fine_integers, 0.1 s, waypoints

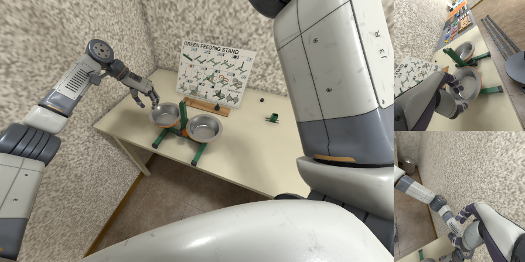R 480 122 1393, -2 0 -100, -3 100 0, 38, tips 15 20 124, 24 74 126, 6 74 126, -10 40 66, -21 39 60. L 604 57 1024, 0 0 -100, 30 95 0, 30, tips 15 -24 125, 24 -70 125, 7 -70 125, -10 -40 66, -21 -39 60. Base. Head -16 52. Camera 122 -19 1416, 59 -17 -79, -28 -96 0
48000,12213,139304,409,-31248,-33,3814,1456,2047,12437,2357,7362,12563,619,7360,12567,-980,3988,6590,-2140,3942,5977,60376,5654,102406,-4833,-31033,-29,3022,1533,-2446,12463,2354,-6964,12540,656,-6970,12532,-1005,-4020,6581,-2124,-3892,5963,0,0,0,-2843,9127

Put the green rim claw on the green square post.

48722,8575,137425,-629,-30994,-168,4545,1459,1643,12430,2354,7716,12555,616,7672,12562,-984,3982,6581,-2090,3945,5904,60410,5521,102437,-4824,-31022,102,3023,1546,-2419,12466,2352,-6972,12538,653,-6978,12529,-1013,-3990,6560,-2090,-3889,5965,-6,2,-4,-2723,9126
